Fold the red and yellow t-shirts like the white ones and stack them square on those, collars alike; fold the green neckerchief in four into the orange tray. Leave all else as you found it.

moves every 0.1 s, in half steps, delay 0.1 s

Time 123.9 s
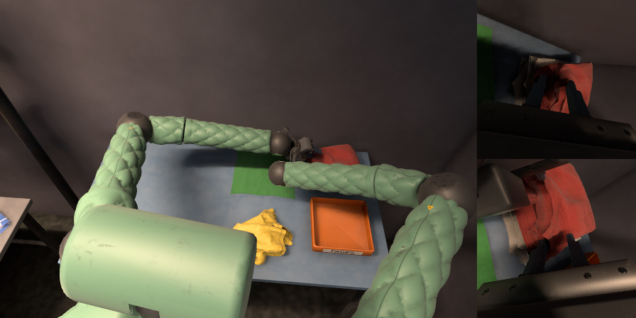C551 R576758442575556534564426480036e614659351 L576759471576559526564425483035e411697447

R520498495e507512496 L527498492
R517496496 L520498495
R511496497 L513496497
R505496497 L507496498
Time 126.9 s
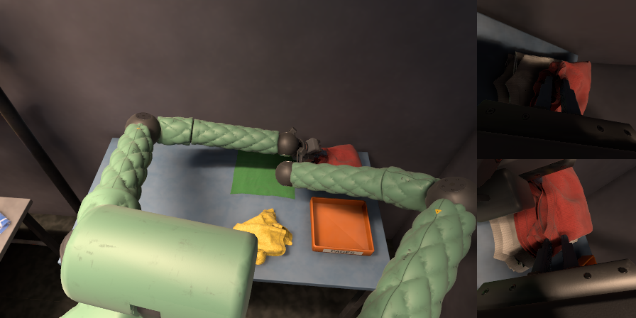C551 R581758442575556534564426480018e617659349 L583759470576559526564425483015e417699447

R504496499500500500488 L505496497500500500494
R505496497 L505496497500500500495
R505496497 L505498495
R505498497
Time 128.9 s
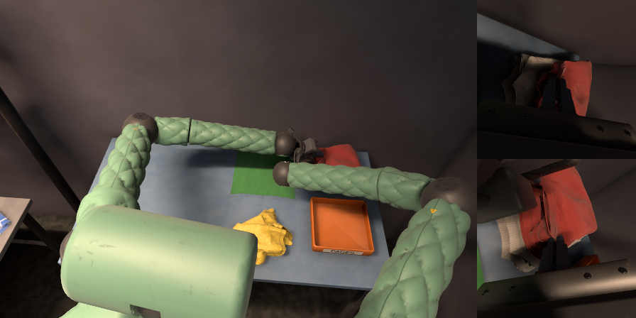C551 R578759442575556534564426480003e615661350 L580759471576559527564425483005e415699447

R482498500 L482498500
R482498500 L482498500
R482498500 L482498500
R482498500 L482498500
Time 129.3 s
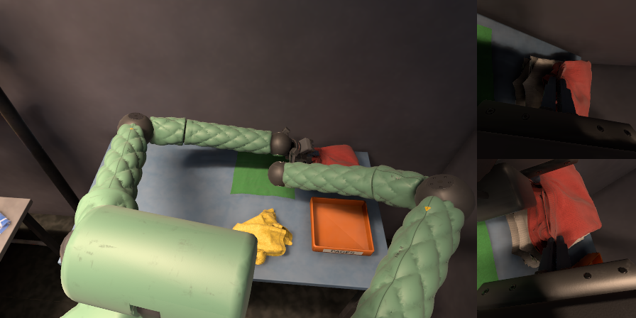C551 R574760443575556534564426480003e613661352 L576760471576559527564425483005e411698447

R482498498 L482498500
R486498499 L485498501
R490498498 L492498498
hold
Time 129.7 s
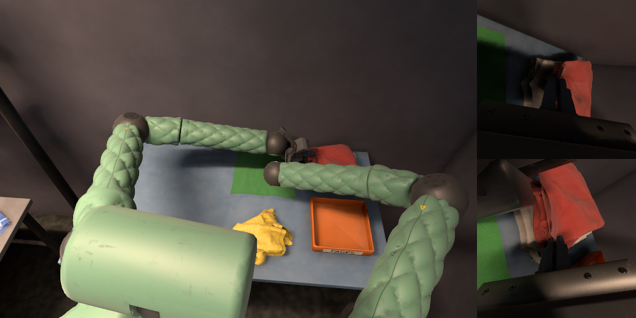C551 R571760443575556534564426480003e611662354 L572760472576559527564425483005e408698446

hold
R500496498 L500496498
hold
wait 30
R503492497500500500510 L503492495500500500510
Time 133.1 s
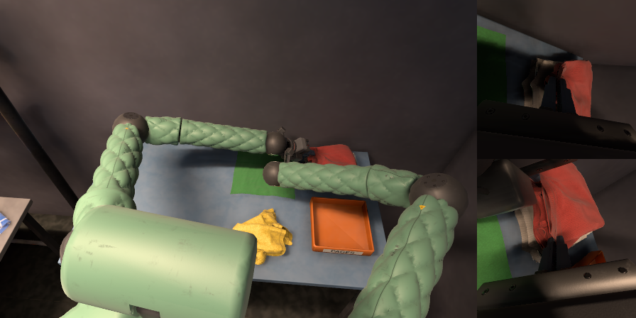C551 R570760443575556534564426480003e611663354 L572760472576559527564425483005e407698446

R505488495500500500517 L505488495500500500515
R507486496 L505486495
R505490495500500500520 L505488495500500500506
R505492495 L505490495
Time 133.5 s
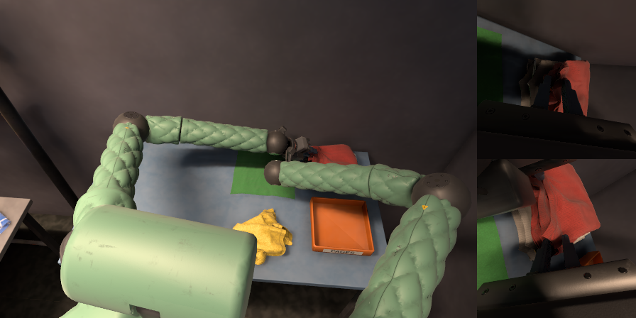C551 R571758443575556534564426480026e612661353 L573758472576559527564425483026e408697447

R503492497 L503492495
R490490498e485502513 L490492498
R478492499 L476490498
R469490501 L469490499
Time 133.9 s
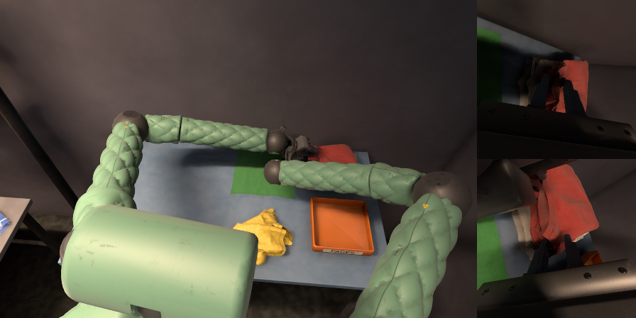C551 R571757443575556534564426480026e611660353 L573757472576559527564425483026e407696447

R467492500 L469492501
R469492501 L471492501
R472490497500500500503 L470490497500500502503
R468480488499500506500 L465482491497498505500
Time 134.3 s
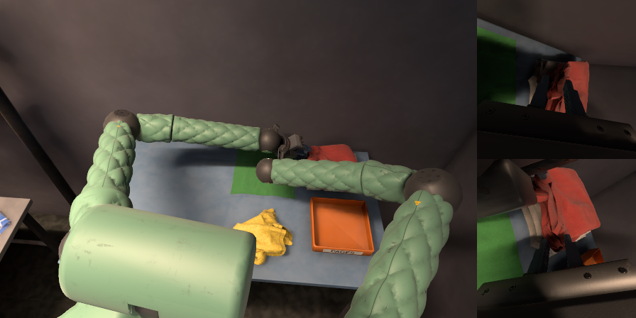C551 R564756443576556534564426480026e608661356 L565756472576559527564425483026e401694446

R465472477493498513505e502494499 L461472484492494508506e496486501
R459462465487496518500e513486491 L448462475485492513500e476458504
R455456456486494523500e520486484 L436458468479488518503e468444504
R462456452484494523500 L430454468479484519500e465448502
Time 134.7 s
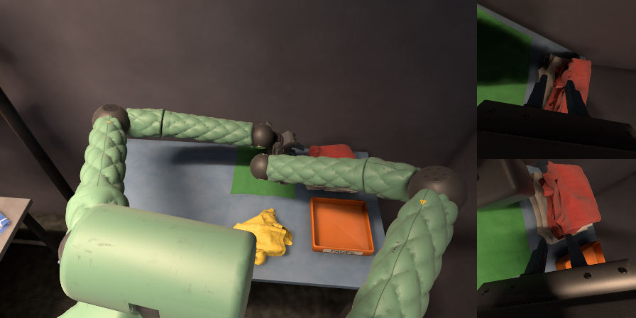C551 R555750438569566531572432487033e609658355 L555750469570566525570429493035e394688446

R473458450484494523504 L430458466477482519500
R484464449482492522500 L430464468475480517500
R494466451482490522500 L432466469477480517500
R497470454485490521500e535492465 L433470471477478517500
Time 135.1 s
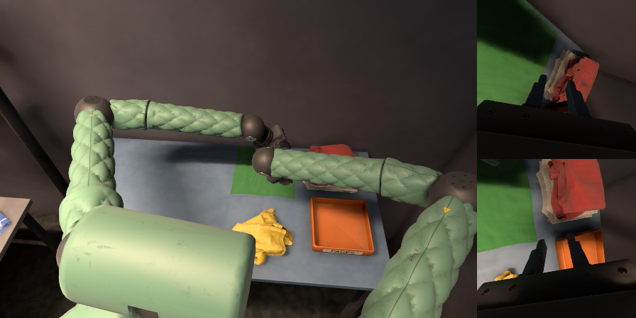C551 R550742428555580526583444499037e617654348 L540742462558579522578439514035e384679445

R499472454485492519500 L437470472478476515503
R499470454486490517500 L439470473480474514500
R498476456488490516503 L443476474480474514504
R500476459488490516500 L445476474480472514500
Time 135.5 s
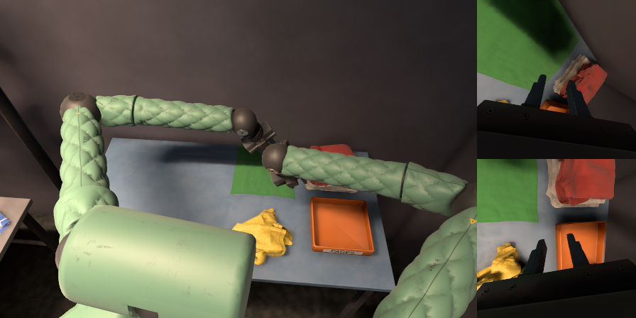C551 R549737419543588521589455509037e625651340 L528736457547586519579449534036e376674443

R502478457488488516500 L445478474482470514500
R502478459488488516500 L448480475485472513500
R504480460488488516500 L448480477485472513500e487484495
R503482462490488514500 L448480477486470513500
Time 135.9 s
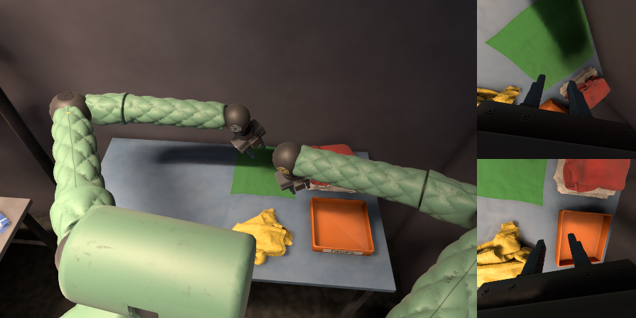C551 R549732410529595515592468522040e633651331 L514732452534593515572464559039e371671440

R503482462490488514500 L450480477487470511500
R505484462490488514500 L450482477487470511500
R505482462490488514500 L452482478488468514500
R508484461493488513500e521502466 L452484476490468514500
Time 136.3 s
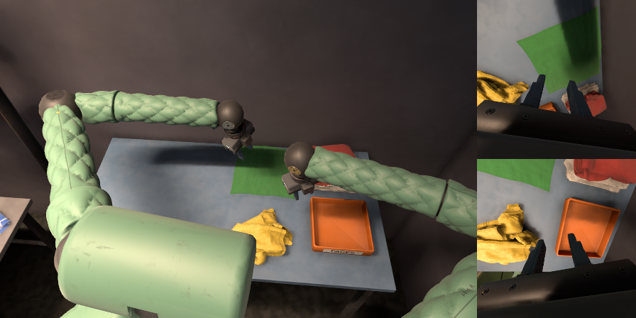C551 R550728402518598511592480533040e639651323 L503728447522597512559477577039e365667438

R509486463493488513500 L454484478491470512500
R505488470493490511500 L465488483494476509500
R505492481496494507500 L476492488497484505500
R502494490 L489496493
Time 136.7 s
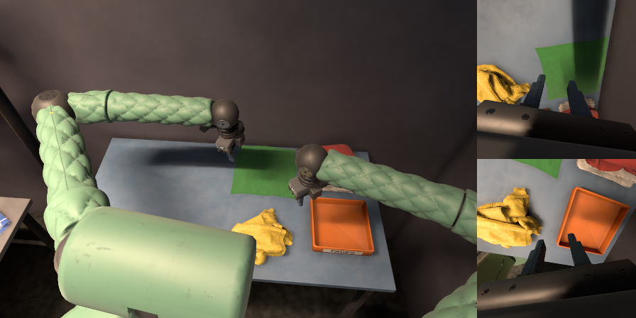C551 R551726395508599507591490541040e644651315 L494726443513599510544485589039e362666436

L497496497500498502500
R500498498
hold
hold
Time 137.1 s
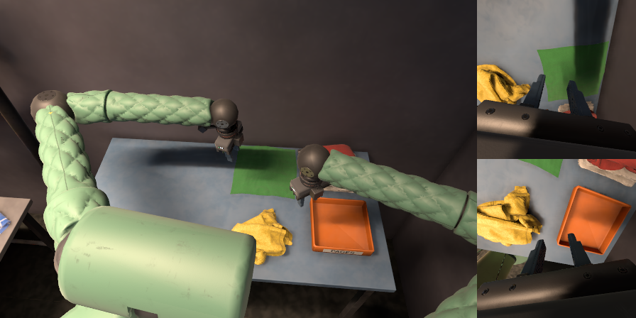C551 R552726395508599506591490541040e645652313 L493726443511599510542486590039e361666436

R503496495 L505496495
R508496494 L511496497500502500500 B499501502
R514498493500502500500 L517498496 B498502504
R518498492 L522498495500502500500 B497503506
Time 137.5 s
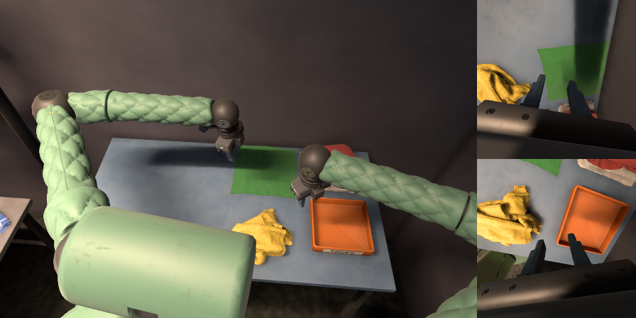C551 R552726395508599506591490541040e645652313 L494726443511599510542486590039e362666436

R523498489500502500500 L528496495500502500500 B496504507
R528496486500504500500 L534496494500504500500e544500521 B496505509
R534496486500504500500 L541496494500504500500e548496524 B495506510
R537498484500504500500 L547498495500504500500e555502526 B494506512
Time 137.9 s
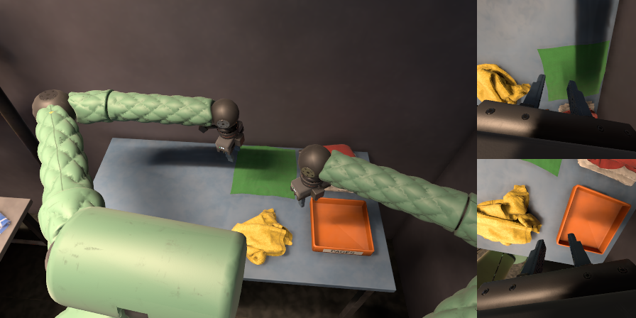C551 R552725395508600506591490541040e644652312 L494726443511599509542487590039e362666437

R542500481500506500500 L551498494500506500500 B494507513
R547494483500506500500 L557494494502506499500 B493508515
R550498481500506500500 L561496494502506499500 B492509516
R553498478500508500500e522500454 L566496492500508500500 B492509517
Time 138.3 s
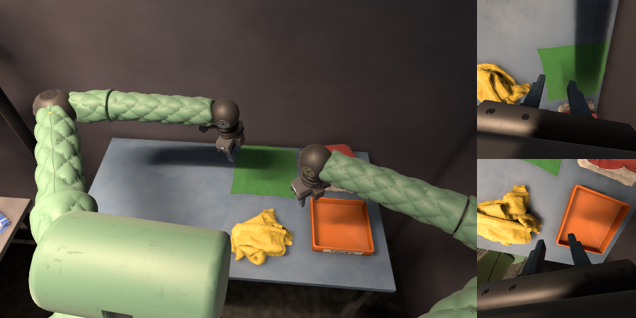C551 R552726395507600506591491541040e643652310 L494726443511599510542486590039e362666437

R557496477500508500500 L570496491500508500500 B492510518
R563496477500508500500 L574498492500508500500e579504530 B491510520
R566498475500508500500 L578498492500508500500e587502530 B490511521
R564498475500508498500 L580494491500508500500e584506529 B490511521
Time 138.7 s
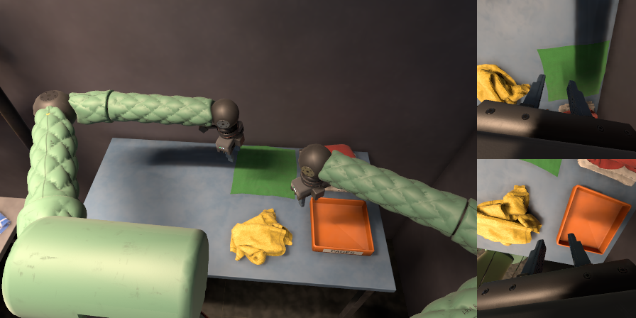C551 R552726395507600506591491541040e640652307 L494726443511599509542487590039e361667437

R566498475500508498500 L583496490500508498500e590510526 B489511521
R570498474500508500500 L585498490500508498500e588506526 B489512522
R573496473500510500500 L589496491502510500500e597504526 B489513523
R573500471500510500500 L589498491502510500500e595514523 B489513524
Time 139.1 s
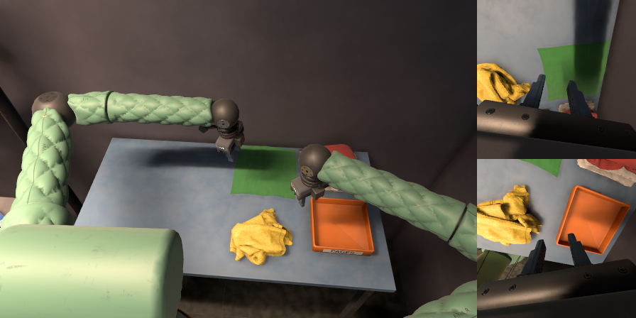C551 R552726395508600506591491541040e637652304 L494726443512599509542487590039e361667435

R570494474500510500500 L586496492500508498500e592506521 B488512524
R573498473500510500500 L589500491500508500500 B488512524
R571494472500508498500 L587494490500510500500 B489512523
R573496473500508498500 L589496491500510498500 B489513524
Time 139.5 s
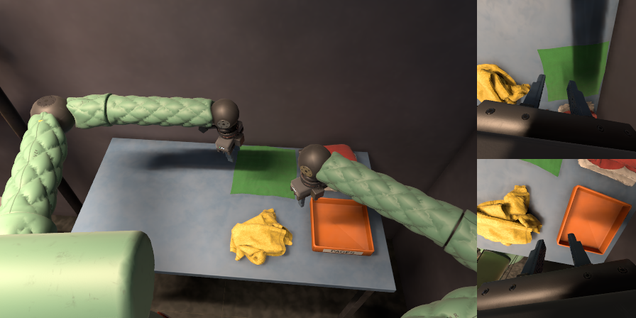C551 R552726395507600506591491541040e633653299 L494726443511599510542487590039e361667432

R575498473500510500500e517506440 L590498493500510498500 B488513525
R568496474500510500500e513502446 L584498492500510498500 B488512523
R568496474500510500500 L582496491500508500500 B489512523
R568498474500510500500 L582496491500508500500e595504509 B489512523
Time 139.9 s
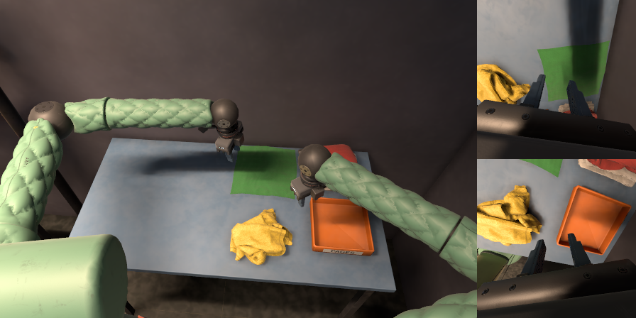C551 R552726395507600506590491542040e628654295 L494726443511599509542487590039e361668427

R565496477500508498500 L582494493500508498500e589500507 B490512522
R563498477500508498500 L579498491502508499500e583504506 B490512521
R559498477500508500500 L572500493502508500500e585512505 B490511520
R557494479500508500500 L569494494500508500500e580506503 B491510519
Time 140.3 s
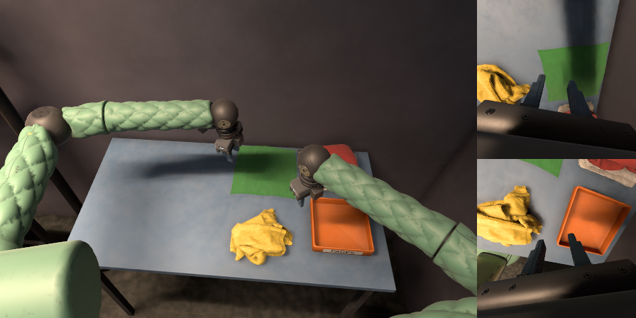C551 R552726395508600506591491541040e623655291 L493726443511599510542486590039e361668421

R553496478500506500500 L566496492500508498500 B491509518
R550498479500506500500 L564498493500508498500 B491509517
R546494482500506498500 L557496494500506500500 B492509516
R543496484500506498500 L553496494500506500500 B493508515
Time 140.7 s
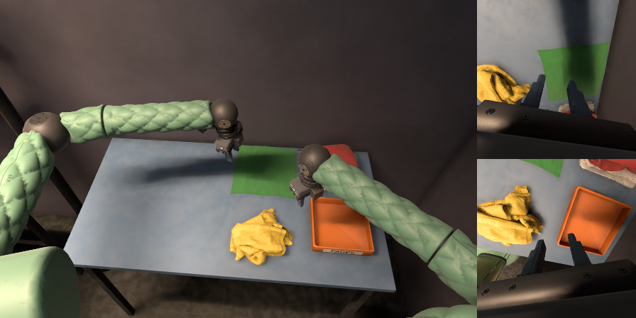C551 R551726395507600506590491542040e619656288 L493726443511599509542487590039e362668415

R537496484500506500500 L546498497 B494507514
R536498486500506500500 L544498496500504498500 B494506513
R531498489 L536496496500504498500e548500499 B495506510
R526496488500504500500 L530496495502504500500e546500499 B496505508
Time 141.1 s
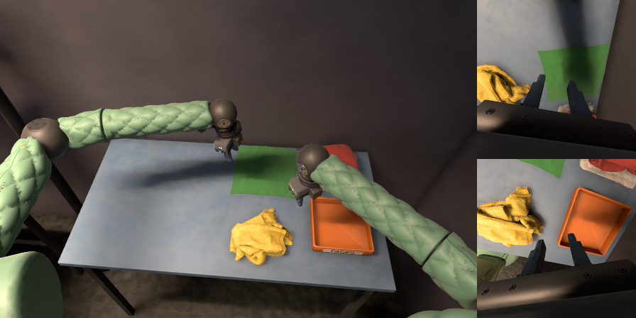C551 R551726396507600507590491542040e615657286 L492726443512599509541487590039e362669410

R521496491 L526494496e544504498 B497504507
R514496493500502498500 L520498495500502500500e533506498 B497503507
R510498494 L511498499e527510498 B498502505
R503496495 L504496499e519508498
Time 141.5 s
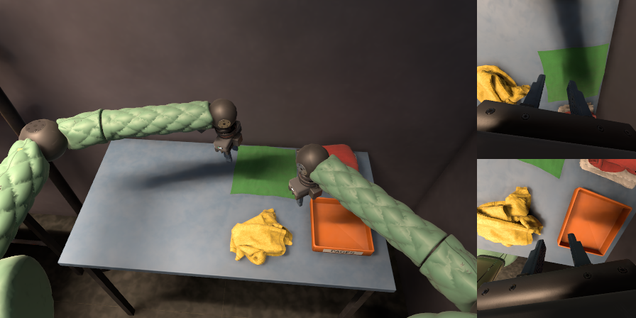C551 R551726396508599507590490542040e613658285 L492726443511599510541487590039e362668408

L503496497
R500496498
L499496498
hold
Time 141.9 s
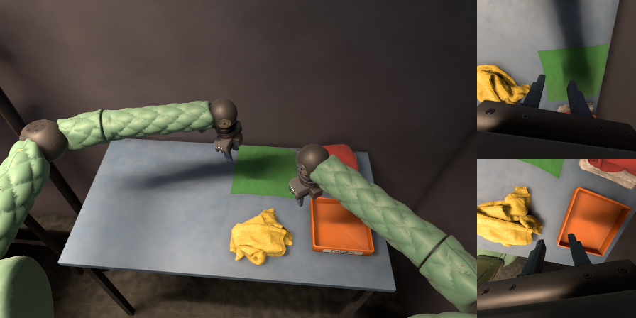C551 R551726396508599507590490542040e613658285 L492726443511599510541487590039e363668407

hold
hold
hold
L498496493
L494498474498498500500
